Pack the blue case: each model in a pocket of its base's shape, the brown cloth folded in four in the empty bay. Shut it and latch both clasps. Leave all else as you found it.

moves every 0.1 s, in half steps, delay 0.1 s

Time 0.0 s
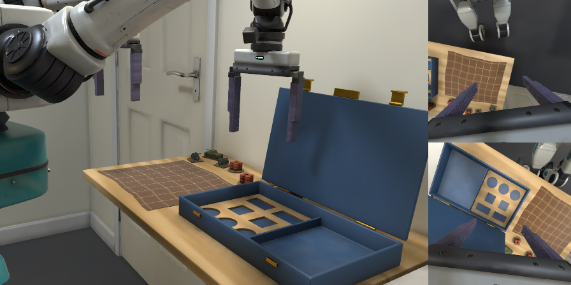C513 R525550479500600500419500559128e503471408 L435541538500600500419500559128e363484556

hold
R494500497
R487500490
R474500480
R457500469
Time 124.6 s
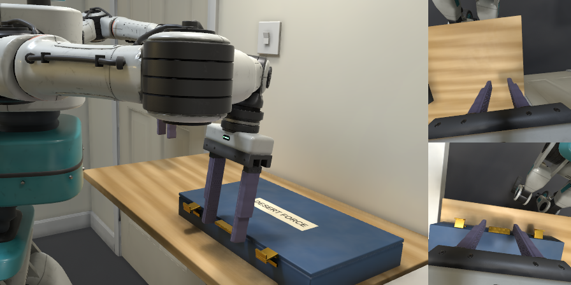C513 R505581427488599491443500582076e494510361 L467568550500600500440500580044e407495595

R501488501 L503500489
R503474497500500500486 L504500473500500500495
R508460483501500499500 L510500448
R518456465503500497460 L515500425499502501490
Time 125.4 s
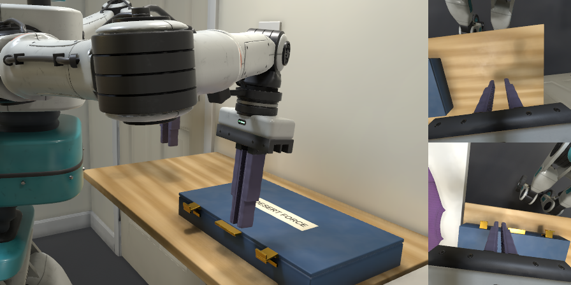C513 R515572410493600496443500582004e482509347 L472568522498600500441499580028e432486583

R525510452501500496500 L522500395497502500500e582482432
R511516477500500497500 L522500395497500500495e578488428
R504512493 L521500397e571492423
L521500397497502500494e563490416
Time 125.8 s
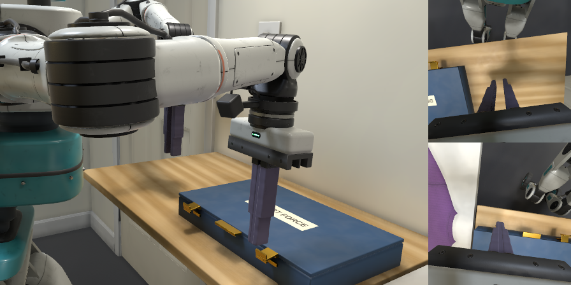C513 R518574403496600497443500582000e478510344 L477568499498600499441499581019e450482566

L521500394
L521500394497502500496
L521500397
L521500397499502501500
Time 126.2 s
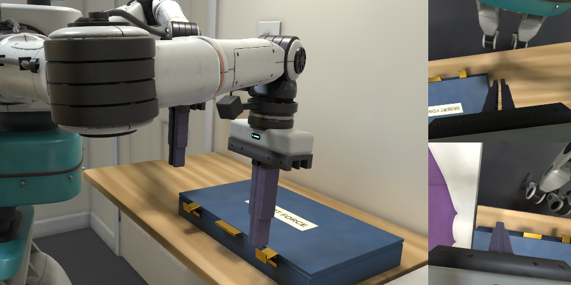C513 R518574403496600496443501582000e478510344 L481568476497600499442499582008e462482546

L521500397
L521502400497500500492e522510407
L517512412
L515524431
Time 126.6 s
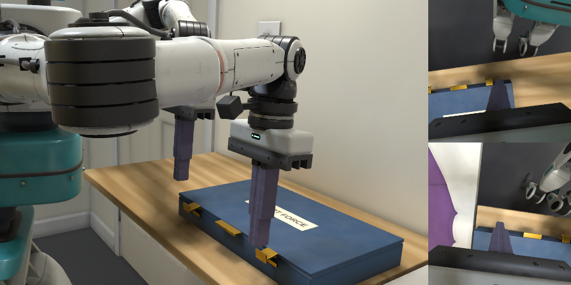C513 R518574403496600496443501582000e478510344 L485569454495600498443499582000e467486525

R500500500 L511528460
L506526486
L501516499
hold
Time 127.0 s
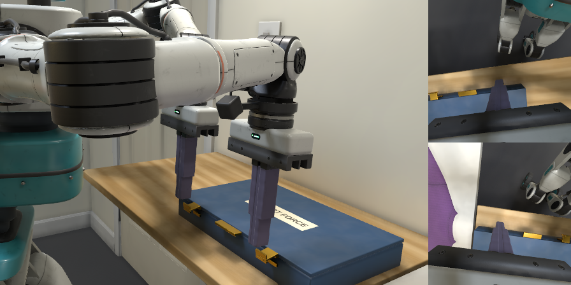C513 R518574403496600496443501582000e478510344 L487575448496600498443499582000e469489520

hold
hold
hold
R500508500 L501508501500502500500
R500518503503500500500 L501516501
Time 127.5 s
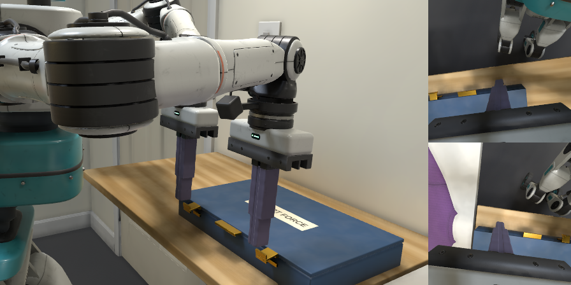C513 R518574403496600496443501582000e478510344 L487575448496600497443500582000e469489520

R500524503 L500522500
R500524500 L500522497497500500500
R500524500 L500522500
R501524501 L503522503500500500500
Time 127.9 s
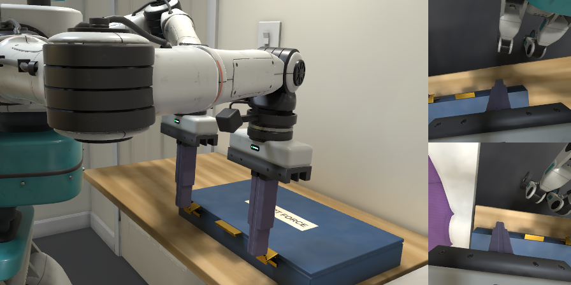C513 R518579403496600498443500582000e478511343 L487579448496600496443501582000e470492520

R504522504 L507522504
R510520507 L508520506
R510516507 L510516507
R507510504 L508510506
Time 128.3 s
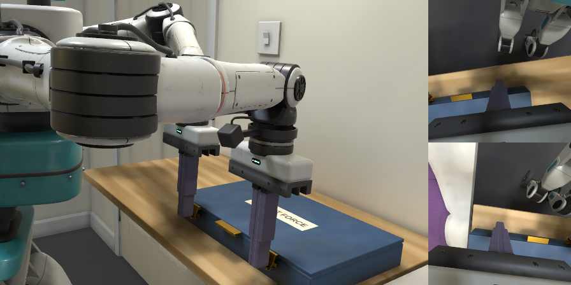C513 R520584404496600497443500582000e479512345 L488584449496600497443500582000e470495520

R499498499 L497498497
R490484493 L487484493
R490458493 L487456493
R497430494500500500540 L494430500500500500540
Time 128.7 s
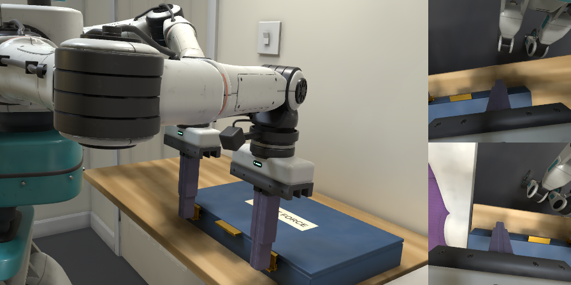C513 R519582403496600498443500582000e478511344 L487582449496600497443500582000e470492520

R506412489500500500540e497474500 L493414510500500500540e484450516
R513408482499500501540 L487408518500500500540
R514414477499500501540 L483412523500500500540
R514426477500498500540 L483426523501500501540
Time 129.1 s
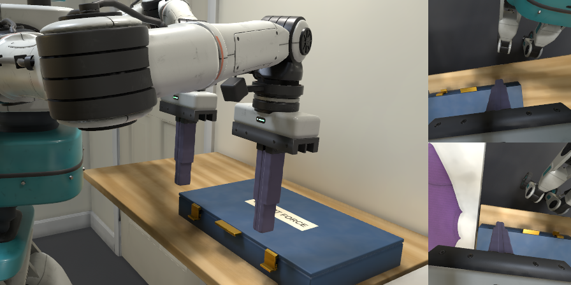C513 R520563400496600498443500582006e477507344 L485563451497600496443501582012e466482526

R513448482500500500540 L489448517501500501540
R508468489499500501540 L493468510501500501540
R504486496499500501540 L497486506500500503537
R501496499500500500522
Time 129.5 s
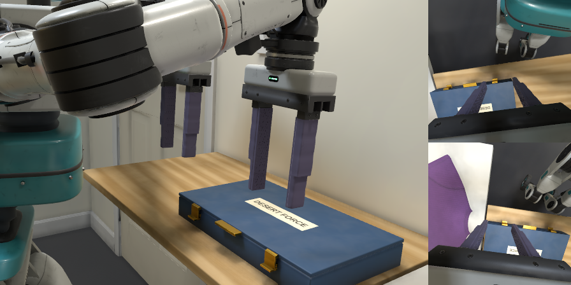C513 R523553397496600498443499582088e478505344 L483553455496600497443500582092e464478529

L500500500500500500500
hold
hold
hold
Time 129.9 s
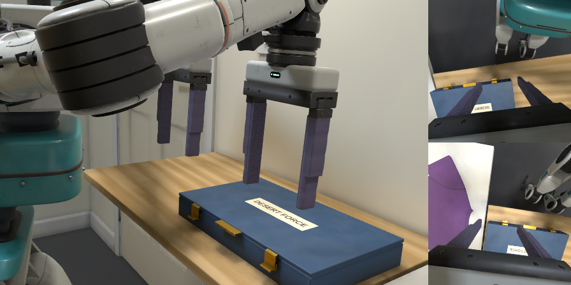C513 R523552397496600498443499582100e478505344 L483552455496600497443500582100e464478529

hold
hold
hold
hold
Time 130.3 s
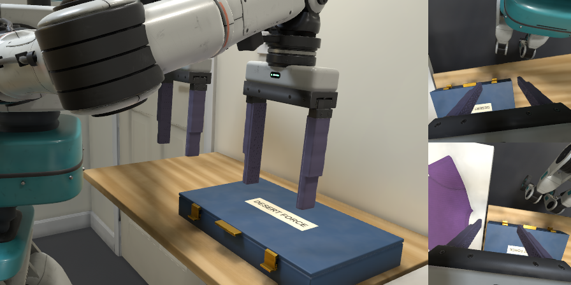C513 R523552397496600498443499582100e478505344 L483552455496600497443500582100e464478529

hold
hold
hold
hold
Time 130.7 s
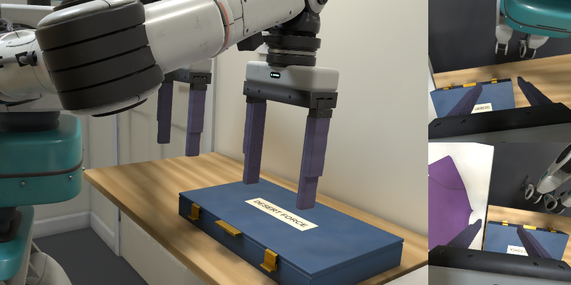C513 R523553397496600498443499582100e478505344 L483552455496600497443500582100e464478529

done
